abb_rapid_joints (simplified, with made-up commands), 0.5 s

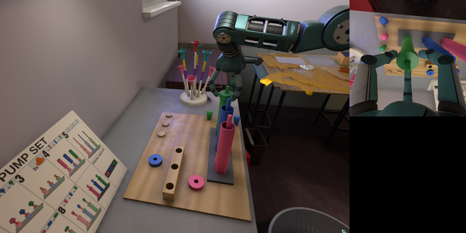R joints -14 46 50 -39 -107 -79, 591 57 223, 0 1 -100, 10 100 0, 52, tips 0 -35 153, 31 18 153, -29 17 153. Torso joints 840. Base. Camera 421 686 549, 44 -70 -56, -85 -53 -2
MoveAbsJ [-13.7,46.0,50.0,-39.0,-107.0,-78.8], v10, fine, tool0;
g_MoveTo 52.4;
Set_thumb [0.0,-34.5,152.8];
Set_index [30.9,17.8,152.6];
Set_middle [-28.8,16.7,152.8];
Set_torso [839.8];
Set_base [0.0,0.0,0.0];

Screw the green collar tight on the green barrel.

MoveAbsJ [-11.9,30.4,79.6,-27.6,-80.9,-137.0], v300, fine, tool0;
g_MoveTo 55.1;
Set_thumb [0.0,-35.7,152.7];
Set_index [32.3,18.2,152.5];
Set_middle [-30.5,17.5,152.8];
